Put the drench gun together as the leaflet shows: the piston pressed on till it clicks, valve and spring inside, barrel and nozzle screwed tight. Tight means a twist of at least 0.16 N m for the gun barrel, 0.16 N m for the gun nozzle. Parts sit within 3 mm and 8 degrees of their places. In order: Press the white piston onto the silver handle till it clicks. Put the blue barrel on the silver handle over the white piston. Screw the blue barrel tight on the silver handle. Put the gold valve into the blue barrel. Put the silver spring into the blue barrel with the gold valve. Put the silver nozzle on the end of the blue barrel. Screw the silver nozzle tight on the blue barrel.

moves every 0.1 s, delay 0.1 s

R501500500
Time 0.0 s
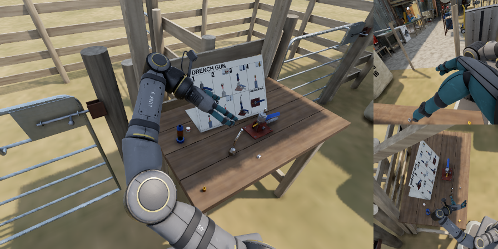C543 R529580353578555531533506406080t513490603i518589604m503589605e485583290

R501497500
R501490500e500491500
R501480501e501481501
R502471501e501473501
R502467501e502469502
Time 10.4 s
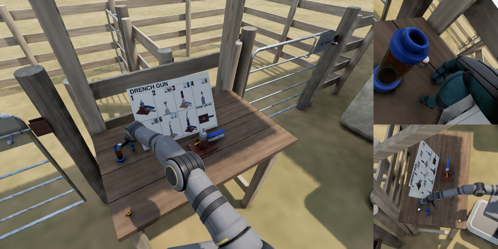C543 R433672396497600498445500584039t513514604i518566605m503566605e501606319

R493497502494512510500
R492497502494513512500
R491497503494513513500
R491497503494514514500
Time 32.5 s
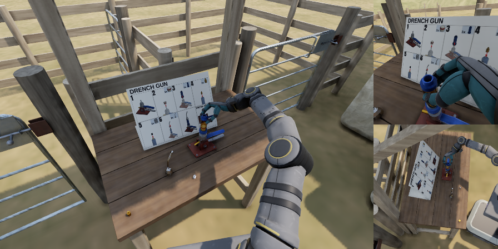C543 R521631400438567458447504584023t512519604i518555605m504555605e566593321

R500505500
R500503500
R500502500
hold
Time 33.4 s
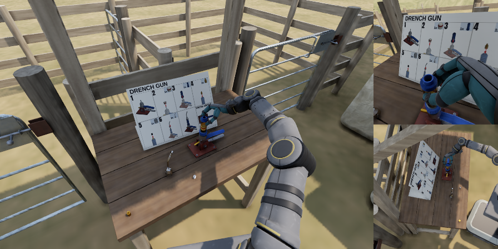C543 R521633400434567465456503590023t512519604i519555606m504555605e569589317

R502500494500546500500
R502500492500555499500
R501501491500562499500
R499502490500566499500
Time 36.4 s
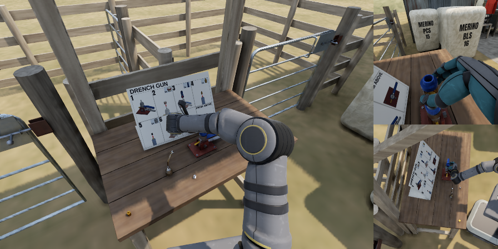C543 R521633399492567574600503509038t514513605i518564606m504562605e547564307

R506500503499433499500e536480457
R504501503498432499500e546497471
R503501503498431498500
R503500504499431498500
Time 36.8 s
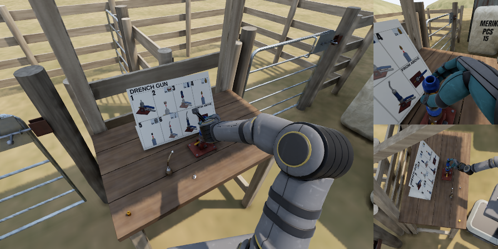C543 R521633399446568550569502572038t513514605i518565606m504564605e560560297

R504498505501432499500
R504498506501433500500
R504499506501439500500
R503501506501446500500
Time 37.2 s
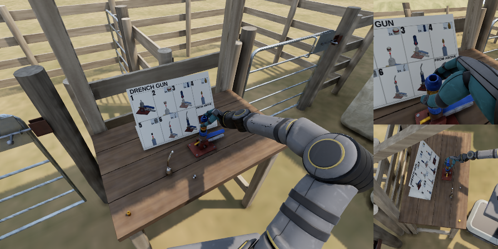C543 R520633399428569495493501600038t513514605i518565606m504564605e573575304

R502502505501456500500
R500502503501466500500
R499501501500478500500
R499501500500489500500
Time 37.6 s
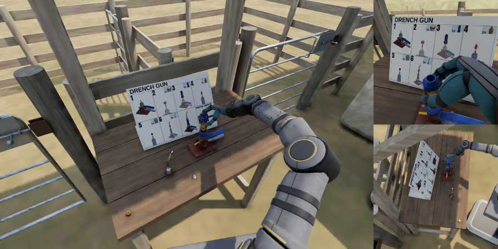C543 R521633399436569468455500589038t513514605i518565606m504564605e570588316

R500500500
hold
hold
hold
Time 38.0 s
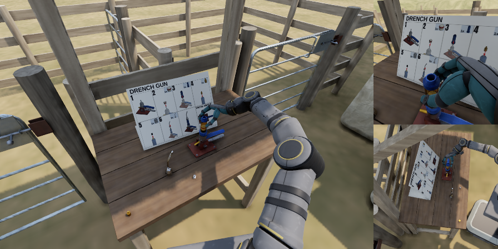C543 R521633399438569464450500586038t513514605i518565606m504564605e569590318

Rt500506500i500494500m500495500
R501500500500501500500
Rt500506500i500493500m500495500
R501500500500502500500t500505500i500493500m500495500
Rt499505500i500493500m500495500
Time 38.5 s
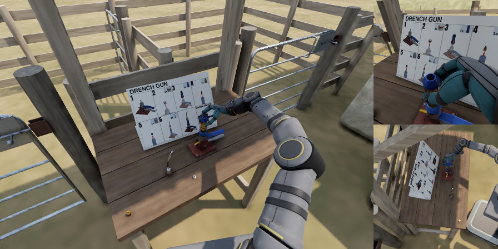C543 R521633399437569464451500587026t513520605i518558606m504559605e570589317

R500499500500502500500t499500500i500498500m500495500
Rt500509498i500493498m500498499
R501499499500503500500t502518494i500487495m500495497
R501499499500507500500t503526491i499483494m500493497
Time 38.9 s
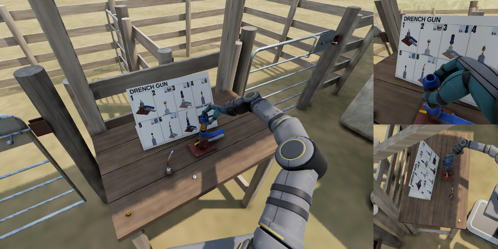C543 R521633399437569466452500588022t513521605i518556606m504557605e570589317

R502499499500514500500
R502499498500523500500i499483494m500492497
R502499497500533500500
R502499496500544500500
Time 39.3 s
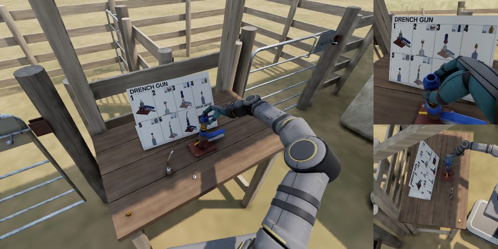C543 R521633399431569479471500596021t513522604i518555605m503557605e573582310

R502499494500554500500
R501499493500561500500
R500500493500565499500
R499500493500567499500
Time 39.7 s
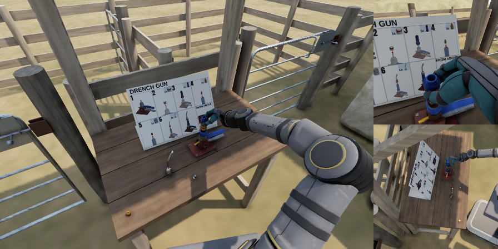C543 R520633399431569523532501595021t512522604i518555605m503557605e569566298

R499499494501568499500e428467498
R498498494501568499500e440487513
R497498495500568499500e456508530
R496499495499568499500
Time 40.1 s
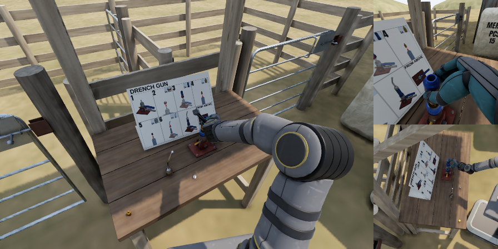C543 R521633399464568564587500549021t512521605i518554605m503556605e550559300

R495499496498566500500t505525491
R494500496499561499500
R495500497499554499500
R495500497499544499500
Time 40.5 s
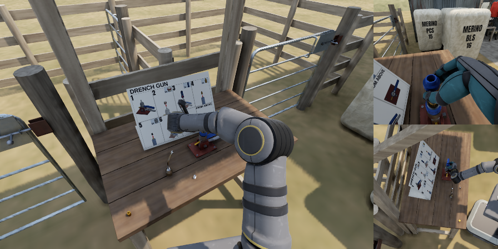C543 R521633399512569571598501482021t513521605i518554605m503556605e537571315

R496499497500534499500
R498499497500521499500
hold
hold
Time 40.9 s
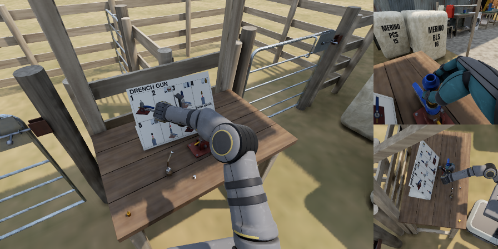C543 R521634398533570563589500454021t515521605i519554605m503556604e529581321

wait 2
Rt501520494i499488496m500496499
R500498498500498500500t500507499i499496499m500499500
R501498498500492500500t500499500i500501500m500501500
R502498498500485500500t500499500i500501500m500501500
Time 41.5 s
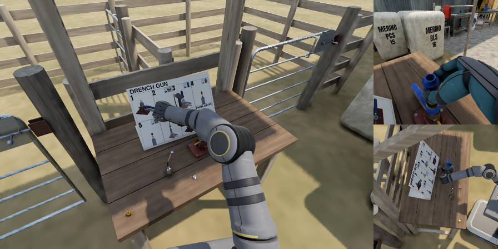C543 R521634398534570563588500453023t515520605i518555606m503556605e529581321

R503498498500475501500t500499500i500502500m500502500
R504499499500465501500t500499500i500502500m500503500
R506499499500454501500t499496500i500507500m500506500e539456464
R507499500500445500500t499494499i500508499m500507500e541455454
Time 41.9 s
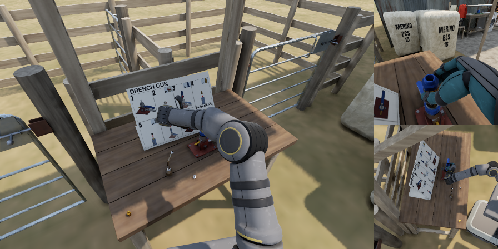C543 R521633399510569571599500485029t515517605i519559606m503559605e537570314

R507499501500438500500t498496499m500505500
R506500501500434500500i499503499
R505501502500432500500t499500500i499501500
R504503501498431500500e549497473
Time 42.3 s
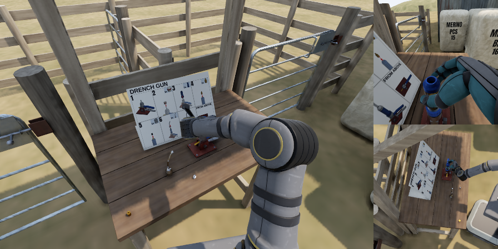C543 R521633400463568563586499551039t513513604i518565605m503564605e549559300

R504504501497430499500t500501500
R504502502498430499500
R506498505500431500500
R506497506501433501500
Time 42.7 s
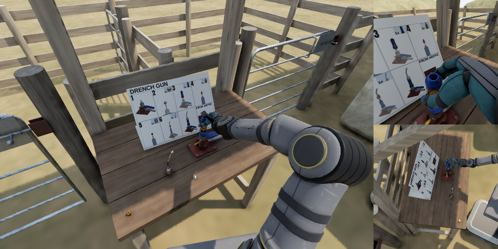C543 R519634399433570525536501593038t513514604i518565605m503564605e569566299

R506499506501438501500
R504501505501444501500
R502502504500455500500
R501502503500465500500
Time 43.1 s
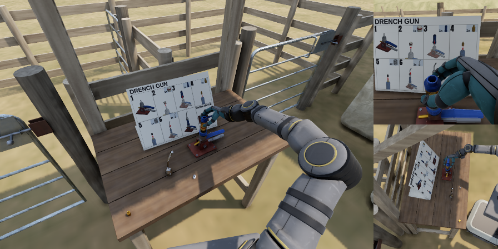C543 R521633399431570479470500595038t513514604i518565605m503564605e574585312

R500502501499478500500
R500501500
hold
hold
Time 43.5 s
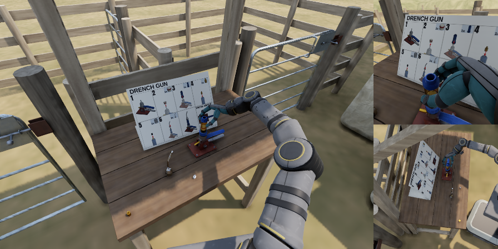C543 R521634399439569462447500585038t513514604i518565605m503564605e569592318

hold
hold
R500500500500501500500t500505500i500496500m500496500
hold
R500499501500502500500i500496500m500496500
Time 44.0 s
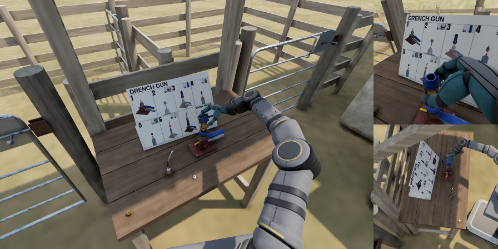C543 R521634399439569462448500585032t513517604i518562605m503562605e570592318

R500499501t499504500i500496500m500496500
R500499501500502500500i500496500m500496500
Rt500503500i500496500m500496500
R500500500501502500500t500499500i500496500m500496500
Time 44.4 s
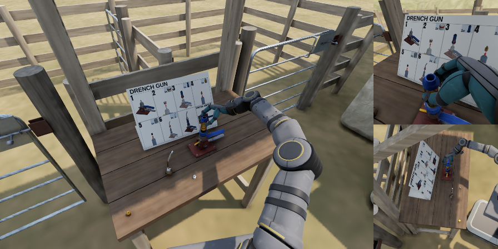C543 R521633399438569463449500586026t513520604i518558605m503558605e570592318

R500500500500502500500i500496500m500501500
R501500499500507500500t500509498i500496499m500498499
R501499498500513500500t501519495i500491497m500495498
R502499497500523500500t502525492i499486495m500492497
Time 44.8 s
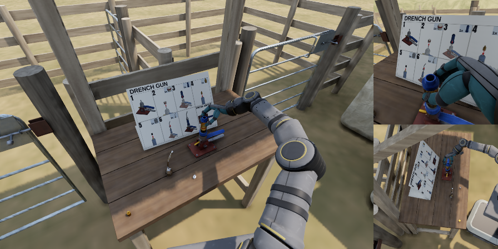C543 R521634399436569467454500589023t513521604i518556605m503557605e572589316

R502499497500533500500
R502499496500544500500i499486495m501492497
R502499495500553500500
R501500494500560500500
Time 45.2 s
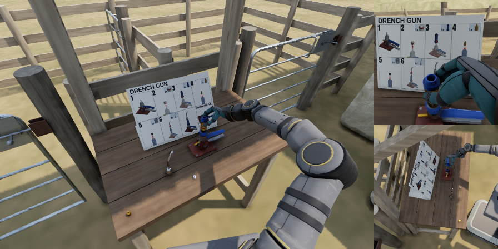C543 R521633399428569501502500600022t511521604i517555605m503556605e575576304

R500501493500564500500t504523492
R499501493500566500500
R499499494501567500500e418460494
R498498495501568499500e430481507
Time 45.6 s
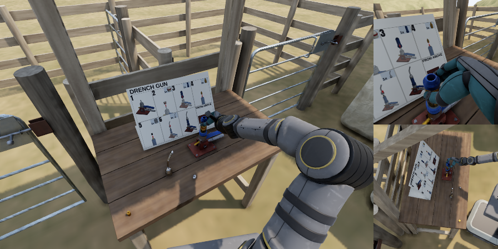C543 R521634399441569543560501580021t512522604i517556605m504557604e557559297

R497498495500568499500e450502523
R496499495499567499500
R495500496498565499500
R494500496498560500500
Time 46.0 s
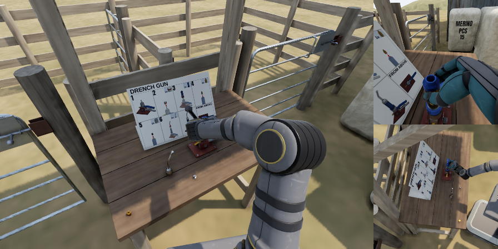C543 R521633399485568572598501519022t511521604i517555604m504556604e543562305

R495500497498553500500
R495500498499543500500t505524492i500488496m500493498
R496500498500533499500
R498500498500521499500
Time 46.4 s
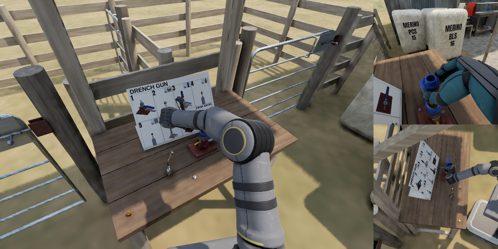C543 R521634398523570568595501467022t513521604i518555605m504556605e532575317

hold
R500499498
hold
hold
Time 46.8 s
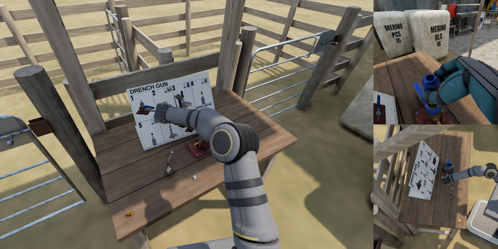C543 R521634398530569566591500458022t514521604i518555605m504556605e529578319

Rt502519495i499490497m500495498
R500499498500498500500t500506498i500497499m500498499
R501499498500493500500t500499500i500501500m500501500
R502499498500486500500t500499500i500501500
R503499499500476500500t500499500i500502500m500502500
R504499499500467500500t500499500i500502500m500503500
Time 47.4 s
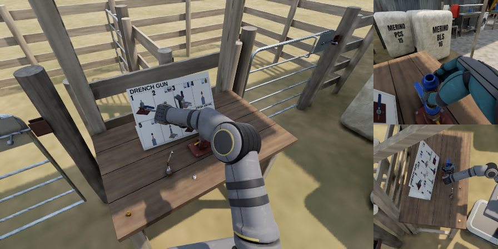C543 R521634398522569569595500469026t514518605i518557605m503557605e532574317

R505499500500456500500t500495499i500506500m500506500
R507499500500447500500t499494499i500506500m500506500e536459455
R507499501500440500500t499496500
R506499501500436500500t499499500i500503500m500503500
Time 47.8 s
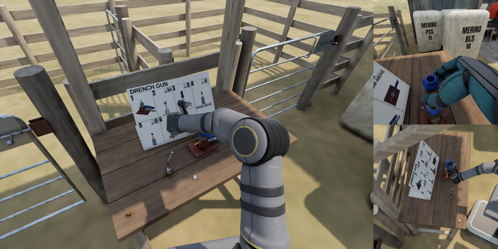C543 R521633399491568572599500512036t513514604i518562605m503563605e543562305

R505500502499434500500t499501501
R503503501498432500500e552500478
R503505501497432499500
R504503502498432499500
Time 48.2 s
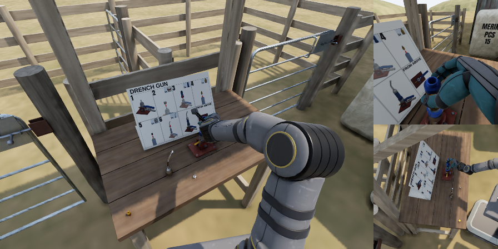C543 R520633400446569549567499574038t513514605i518564605m503565605e556559297

R506498505500433500500
R507495507501435501500e559568528
R507497507501441501500
R504500506501447501500
